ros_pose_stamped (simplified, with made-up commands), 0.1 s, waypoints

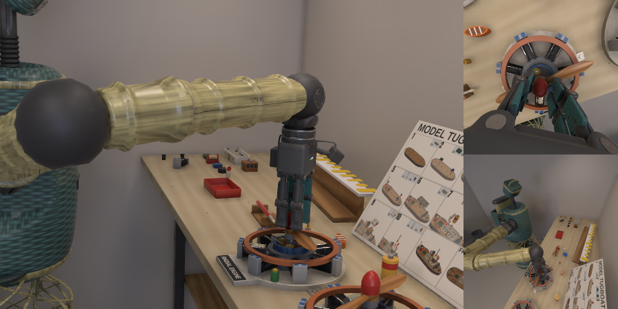R 625 -431 106, 0 0 -100, -58 -82 0, 36. Camera 287 -1454 457, 20 96 -21, 98 -20 4
pose: {position: {x: 0.6255, y: -0.4309, z: 0.1064}, orientation: {x: -0.953, y: 0.303, z: 0.001, w: 0.002}}
gripper: {position: 0.0365}

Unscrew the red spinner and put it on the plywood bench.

pose: {position: {x: 0.6257, y: -0.4296, z: 0.1065}, orientation: {x: -0.746, y: 0.666, z: 0.004, w: 0.001}}
